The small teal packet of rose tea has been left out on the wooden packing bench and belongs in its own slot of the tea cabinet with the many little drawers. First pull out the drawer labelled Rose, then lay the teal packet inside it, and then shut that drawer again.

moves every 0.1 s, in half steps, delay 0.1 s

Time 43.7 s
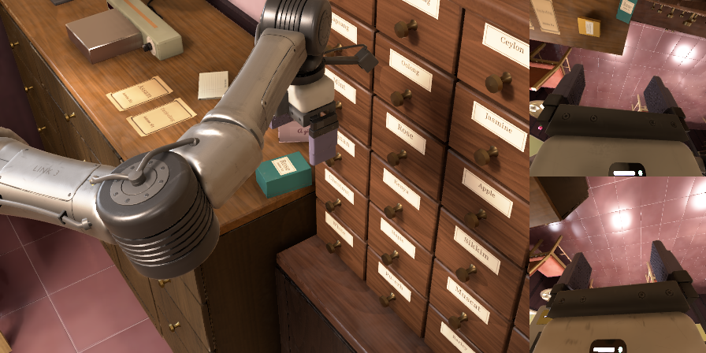C540 R506656456500600500553500415094e469623384 L482644568500600500553500415094e403610587

hold
B500505504
B500517515
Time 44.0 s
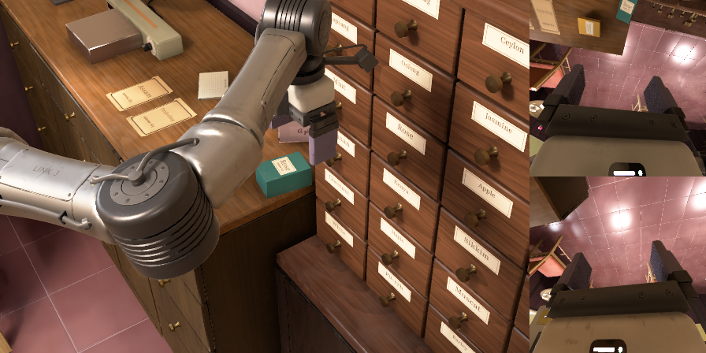C540 R507656456500600500553500415094e469623384 L481644568500600500553500415094e403610587

B500533528
B501545537
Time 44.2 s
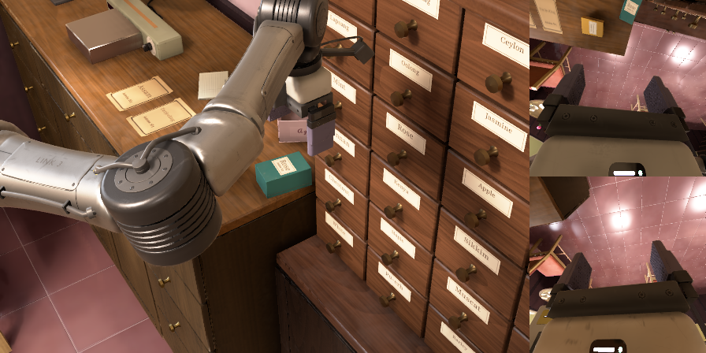C540 R505656464500600500555500417094e469623389 L477644575500600500555500417094e399610590

B502551541
B503548540
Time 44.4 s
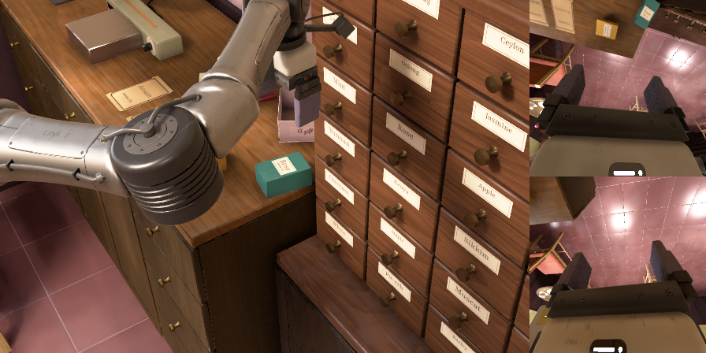C540 R501656478500600500559500419094e469623404 L468644588500600500559500419094e388610601

B504538532
B504524520
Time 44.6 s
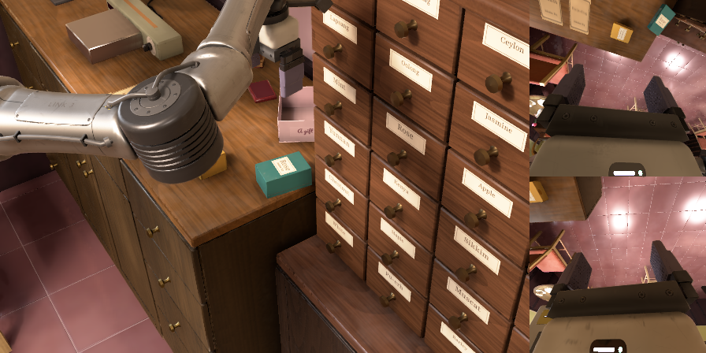C540 R494657502500600500565500424094e469623421 L453644608500600500565500424094e375610613

hold
hold
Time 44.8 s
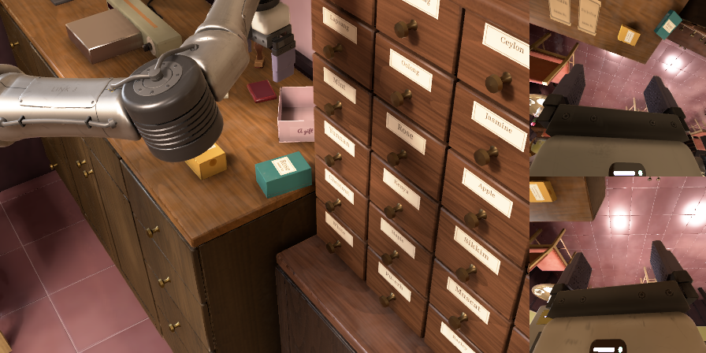C540 R492657510500600500567500426094e468623431 L448644615500600500567500426094e368610619

hold
hold
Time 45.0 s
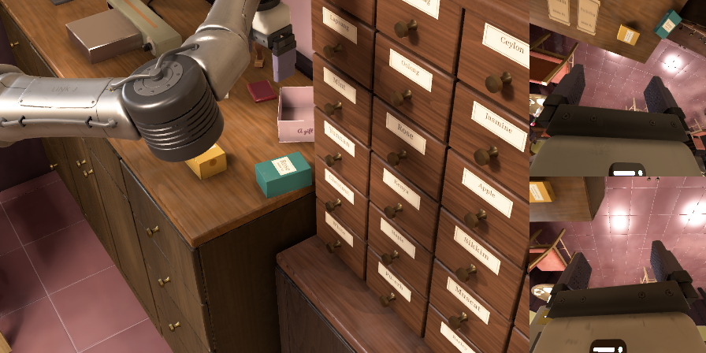C540 R493656508500600500567500425094e468623431 L449644613500600500567500425094e368610619

hold
hold
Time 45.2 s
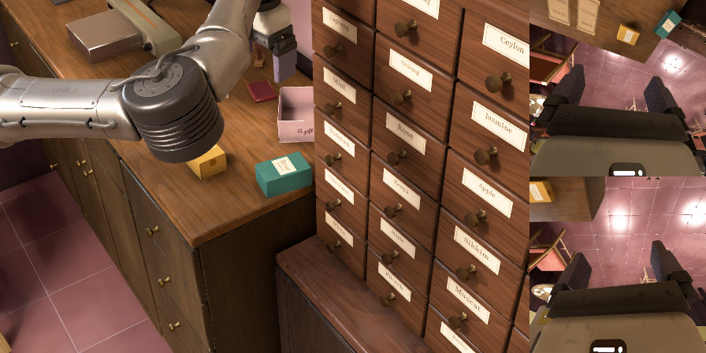C540 R493656508500600500567500425094e468623431 L449644613500600500567500425094e368610619

hold
R511510496503502496460
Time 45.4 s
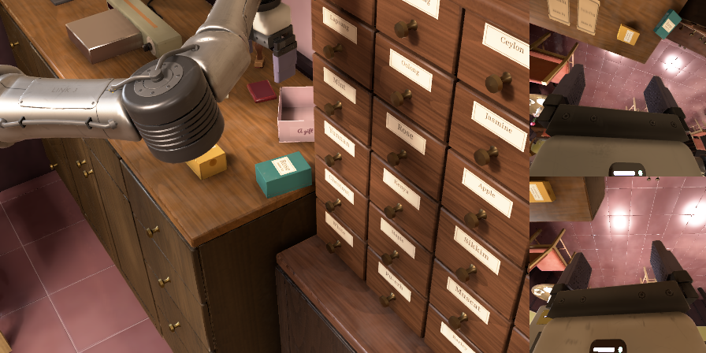C540 R493656508500600500567500426094e468623431 L449644613500600500567500425094e368610619

R524524489507502491460
R541542482513504484460
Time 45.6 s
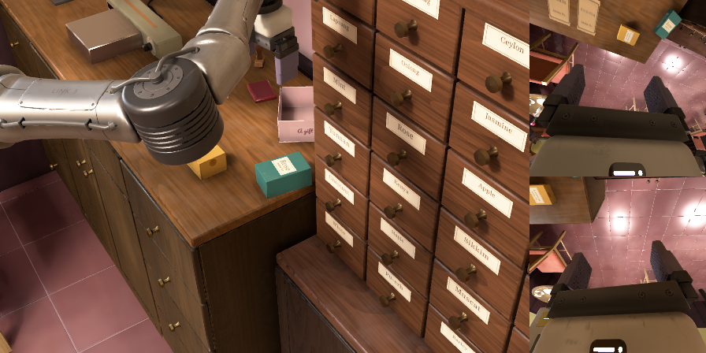C540 R494658507502600502566500425094e468623430 L449644614500600500567500426094e368610619

R556556478518506476460
R564564475520506473500
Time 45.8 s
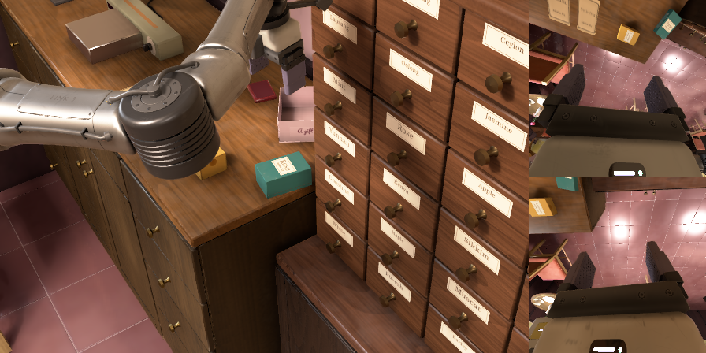C540 R500663505509599507565499424076e467626427 L449644614500600500567500426094e368610619

R569566472520508473500
R571568470521508471500
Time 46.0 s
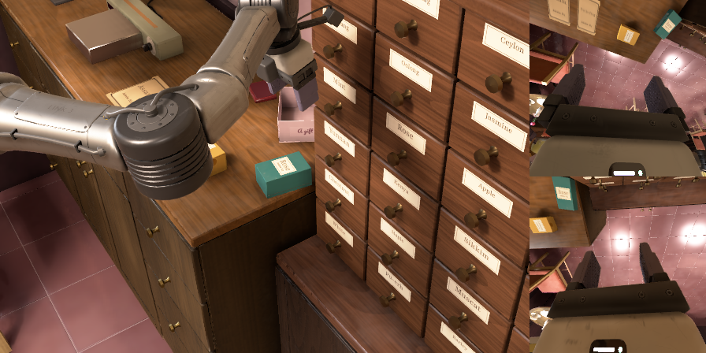C540 R507670502520597514563499422058e465630422 L449644614500600500567500426094e368610619

R571568472523508471500
R569568472523508471500
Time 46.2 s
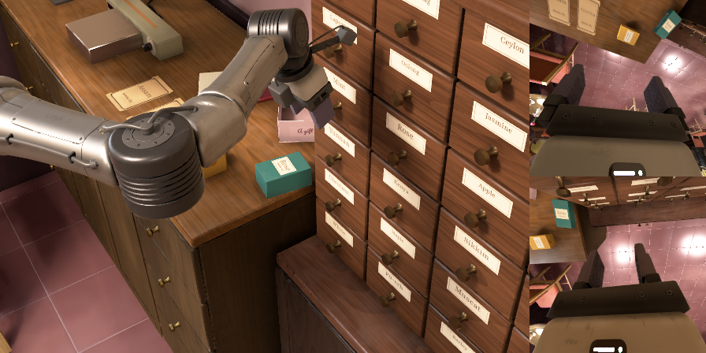C540 R515678499530593521560498420050e463634418 L449644614500600500567500426094e368610619

R571566470523506471500
R571566470523506471500
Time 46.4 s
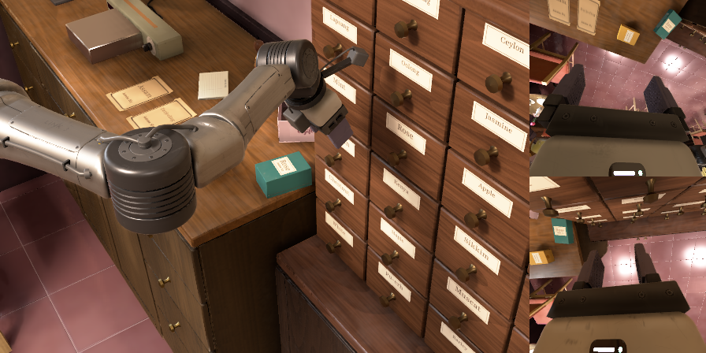C540 R522686496541587527558499418050e461637415 L449644614500600500567500426094e368610619

R569562474521508471500
R561552485516506476500
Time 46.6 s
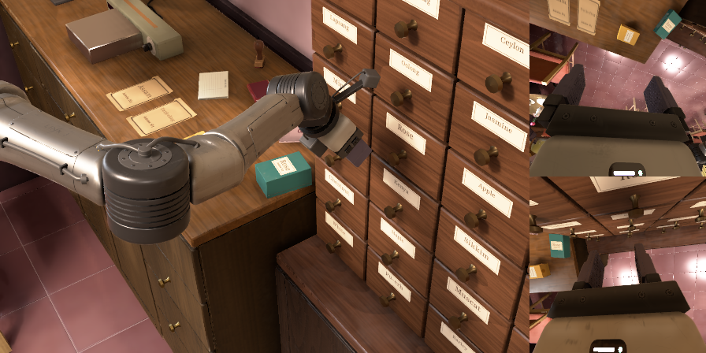C540 R530693493550580533556499417050e460639413 L449644614500600500567500426094e368610619

R555538498512504486500
R549526509507502491500e522500530
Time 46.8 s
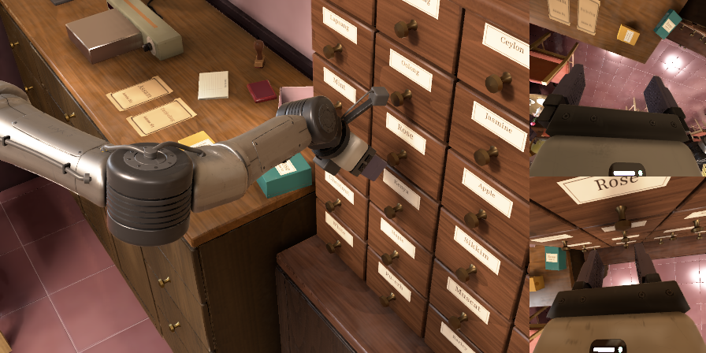C540 R536698492557574536554500416050e460641414 L449644614500600500567500426094e368610619

R544518515503502494500e523496534
R538510518e521498536
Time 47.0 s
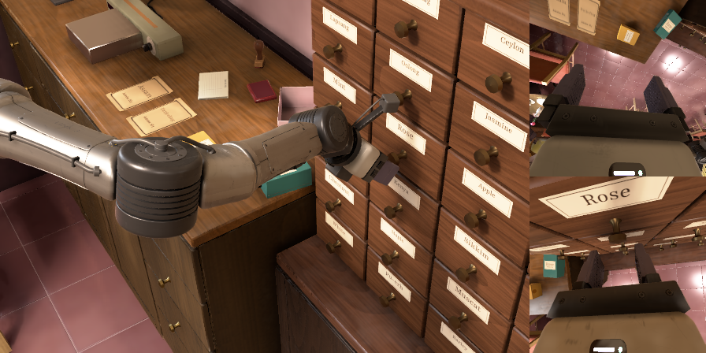C540 R542700493559571538554500416050e462641417 L449644614500600500567500425094e368610619

R530508517e520500531
R517504511
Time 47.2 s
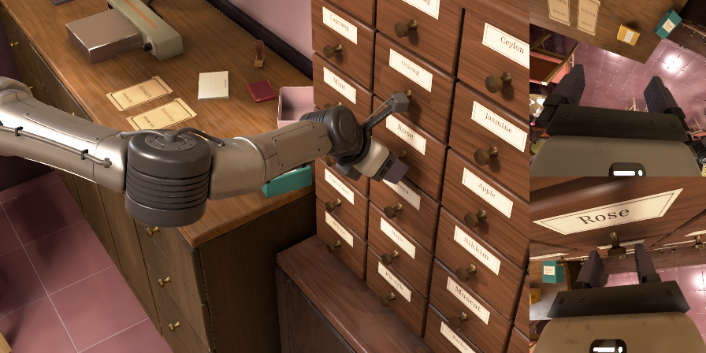C540 R546702495560571537553500415050e465641421 L449644614500600500567500426094e368610619

hold
hold
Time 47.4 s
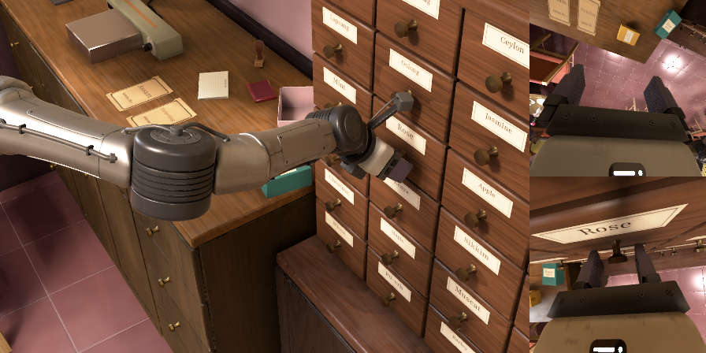C540 R547702496560571537553500415050e466641423 L449644614500600500567500426094e368610619

R500500500500500498460
R500500500500500498460
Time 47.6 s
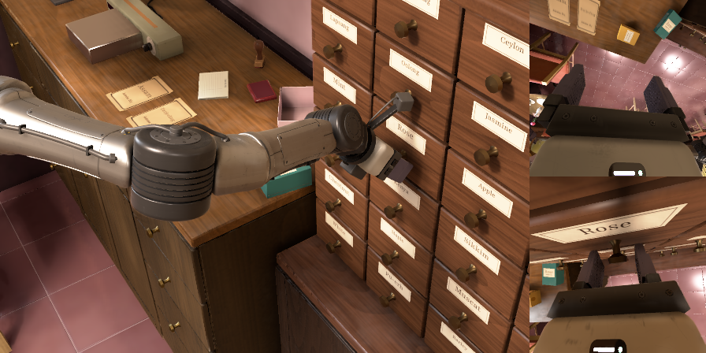C540 R547702496560571537553500415050e466641423 L449644614500600500567500426094e368610619

R500500500502500500460
R500500500
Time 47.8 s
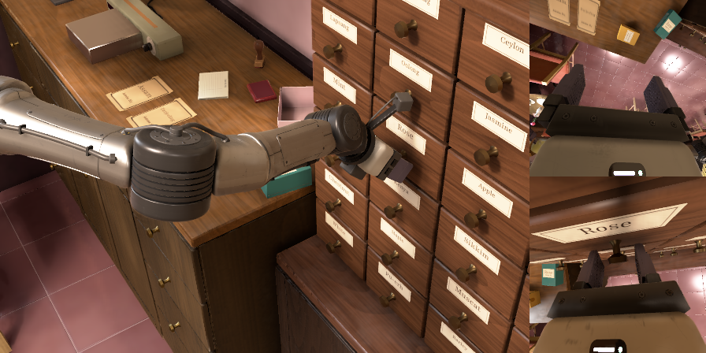C540 R547702496560571537553500415045e466641423 L449644614500600500567500426094e368610619

R500500500500500500460
hold
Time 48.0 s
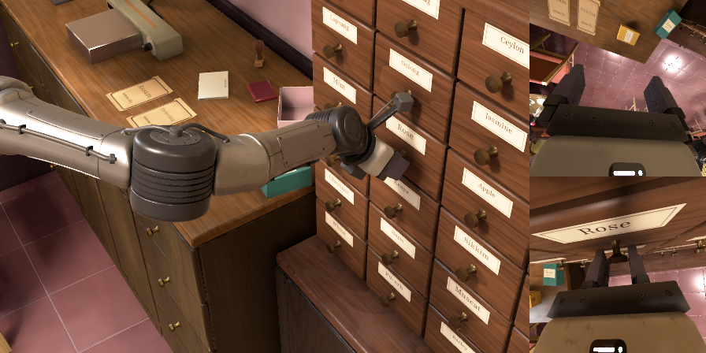C540 R547702496560570538553500415028e466641423 L449644614500600500567500426094e368610619

hold
hold
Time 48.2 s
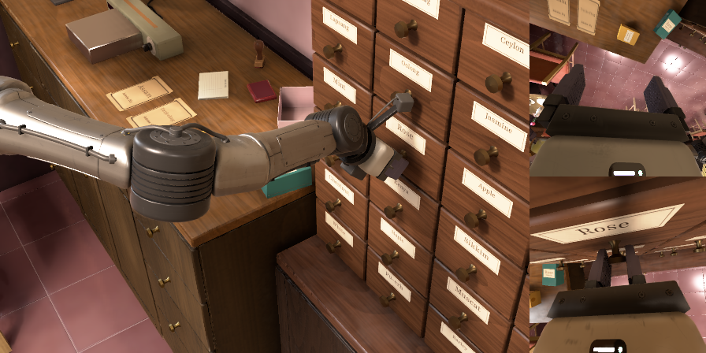C540 R547702496560570538553500415025e466641423 L449644614500600500567500425094e368610619

hold
hold
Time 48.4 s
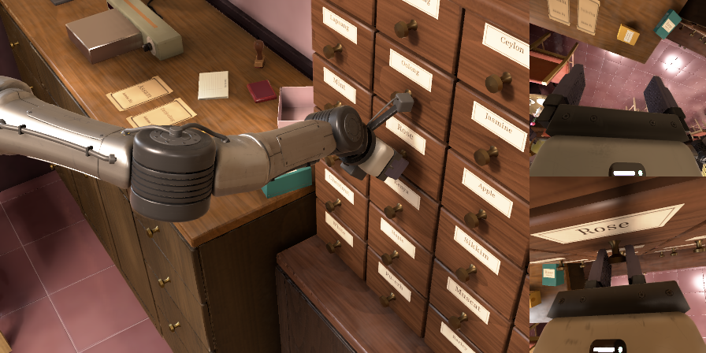C540 R547702496560570538553500415025e466641423 L449644614500600500567500425094e368610619

hold
hold
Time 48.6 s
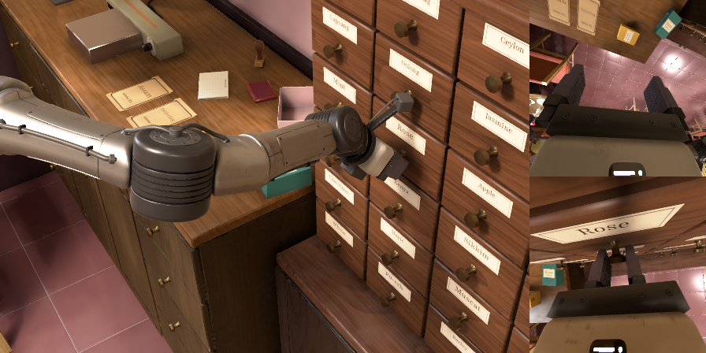C540 R547702496560570538553500415025e466641423 L449644614500600500567500425094e368610619

R487500494
R472500486
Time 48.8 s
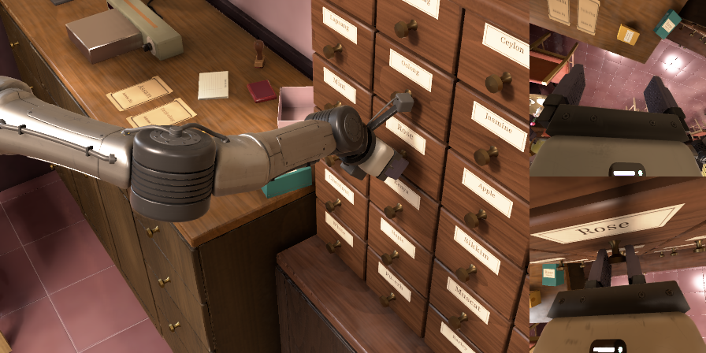C540 R547702495560571538553500415025e466641423 L449644614500600500567500426094e368610619

R455500475
R444500467
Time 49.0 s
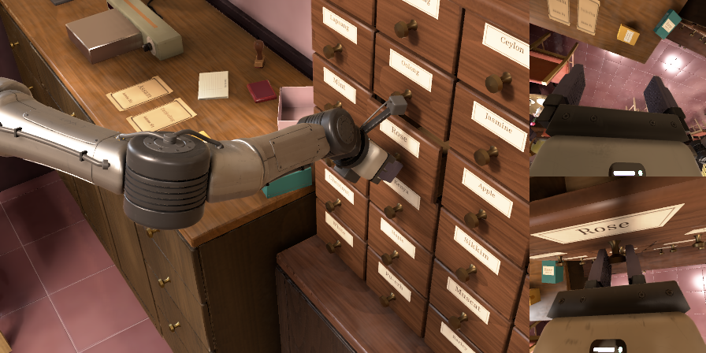C540 R543702493560570537553500415025e464641420 L449644614500600500567500425094e368610619

R437500464
R435500462
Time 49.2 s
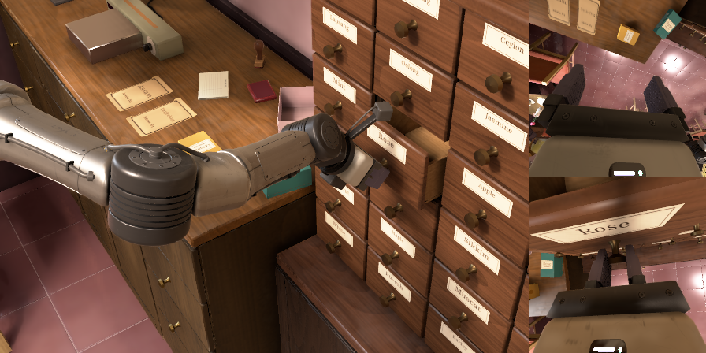C540 R537702489561570537553499415025e461642414 L449644614500600500567500426094e368610619

R435500462
R435500462
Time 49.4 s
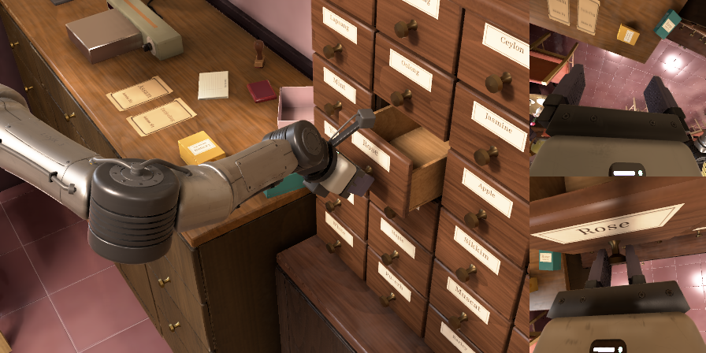C540 R529702485561570537553499415025e456642408 L449644614500600500567500426094e368610619

R435500462
R437500464
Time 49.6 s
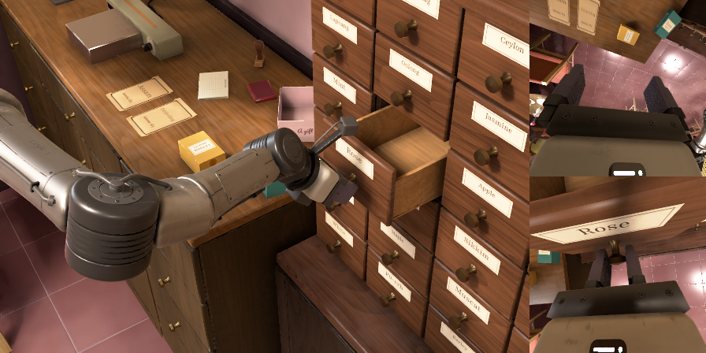C540 R522702480561570537553499415025e450643402 L449644614500600500567500426094e368610619

R446500470e451510462
R457500475
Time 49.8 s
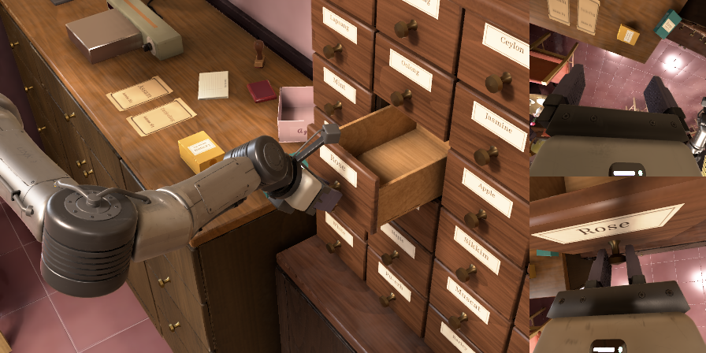C540 R516702476561570537553499415025e444643397 L449644614500600500567500426094e368610619

R468500483
R475500488
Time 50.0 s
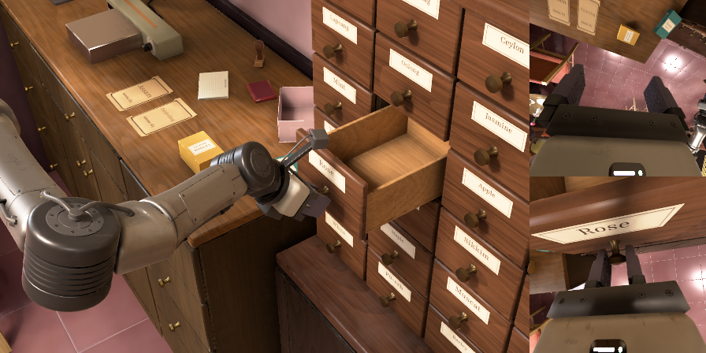C540 R511702473561570537553499415025e440644393 L449644614500600500567500426094e368610619

R487500494
hold
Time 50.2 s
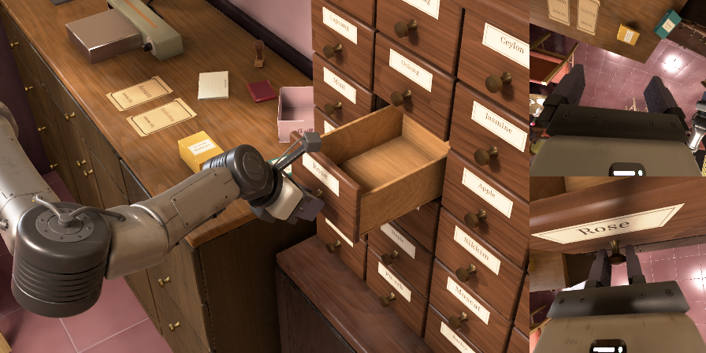C540 R509702472561570537553499415025e437644391 L449644614500600500567500426094e368610619

hold
R500500502502498502525
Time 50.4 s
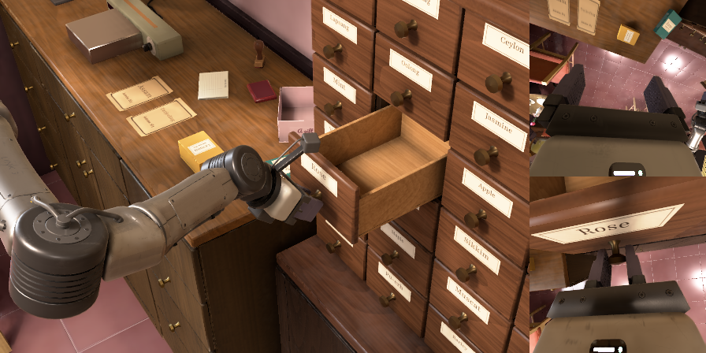C540 R509702472561570537553499415025e437644391 L449644614500600500567500426094e368610619

hold
hold
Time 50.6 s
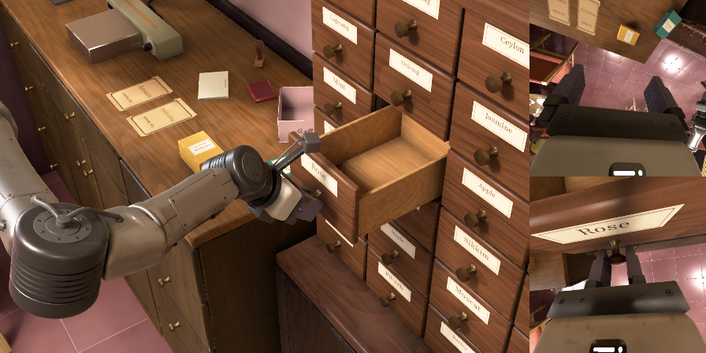C540 R509702472560571537553499415025e437644391 L449644614500600500567500426094e368610619

hold
hold
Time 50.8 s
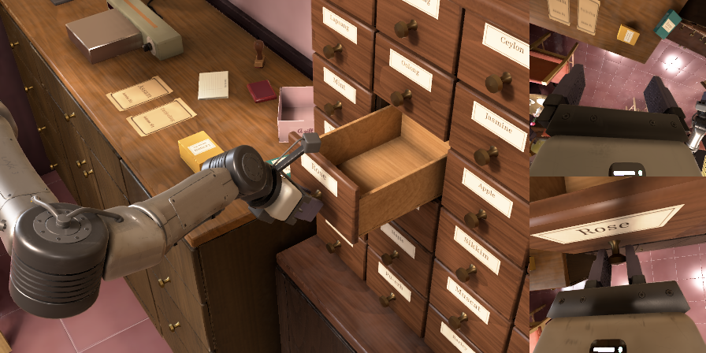C540 R509702472560571537553500415030e437644391 L449644614500600500567500426094e368610619

R500502500500500500500
hold
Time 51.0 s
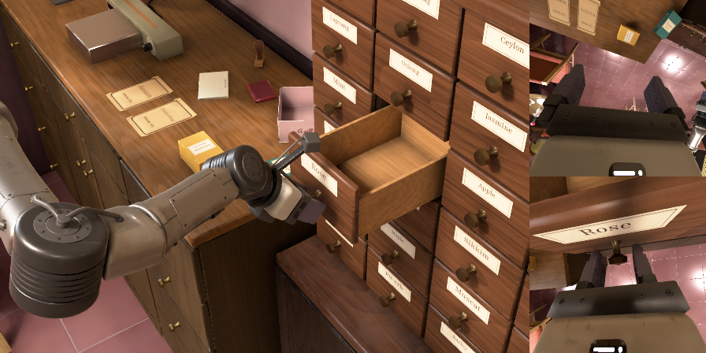C540 R509702472560571538553500415048e437644391 L449644614500600500567500426094e368610619

hold
R498500500500500500540
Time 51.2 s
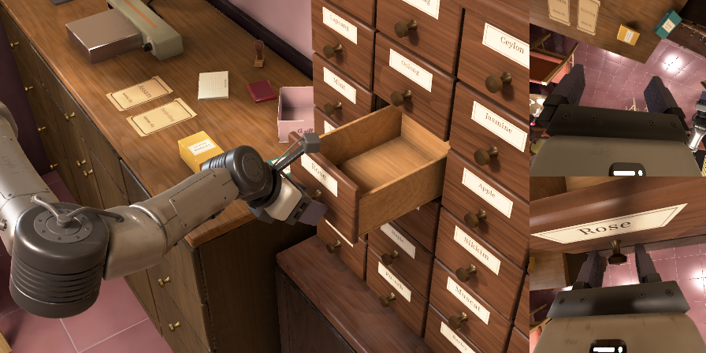C540 R509702472560571537553500415050e437644391 L449644614500600500567500426094e368610619

R487500492500500500540
R470500483500500500535
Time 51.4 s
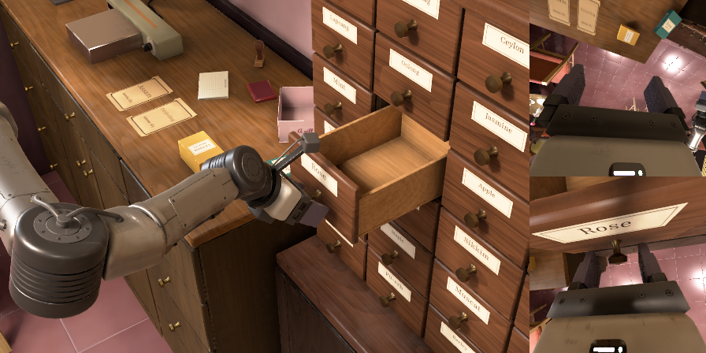C540 R509702472560571538553500415064e437644391 L449644614500600500567500426094e368610619

R447502478500500502500
R429506485497502506500
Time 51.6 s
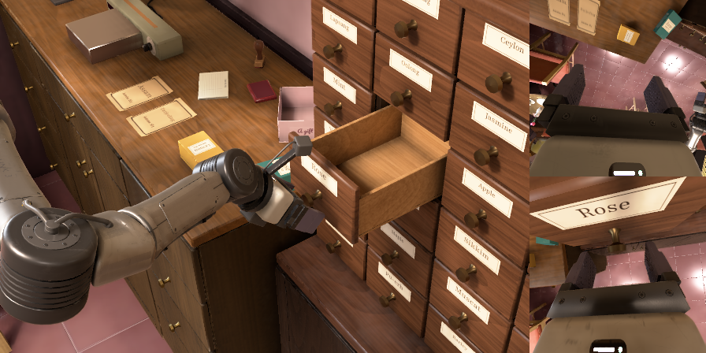C540 R504702470560571538553500415082e434644389 L449644614500600500567500425094e368610619

R430514522494504511500
R442520564494504515500
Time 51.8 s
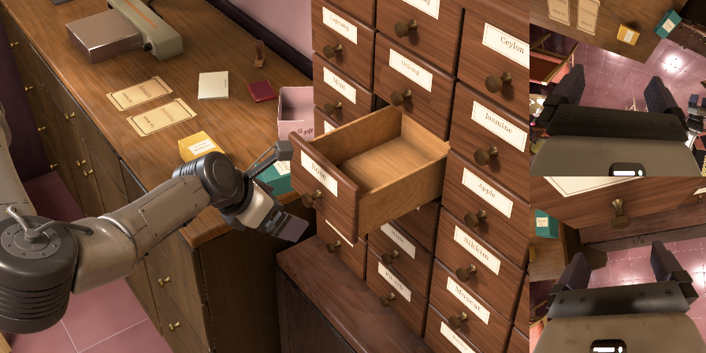C540 R496703469558573536552500415094e429644386 L449644613500600500567500425094e368610619

R454522590491504517500
R460524593491504517500
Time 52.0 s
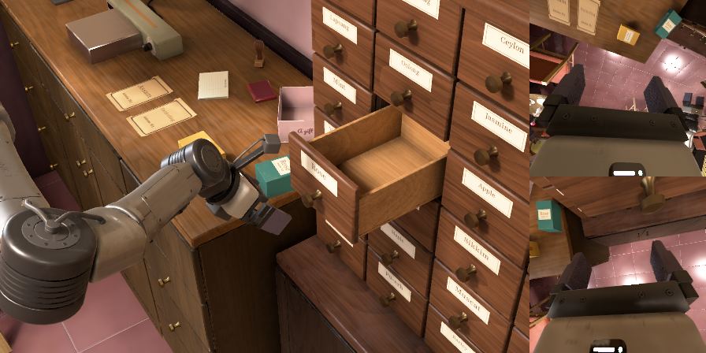C540 R490705478554577533551501414094e434644389 L449644614500600500567500426094e368610619

R464526594491504517500
R470530593491504519500
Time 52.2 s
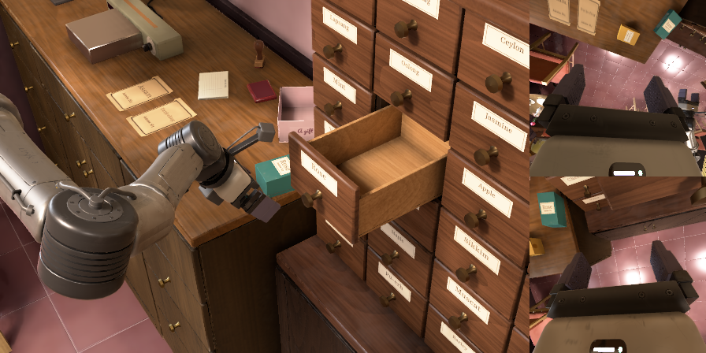C540 R486708488550582529549501413094e444644396 L449644614500600500567500426094e368610619

R476534593491504519500e595492609
R482540592491506517500
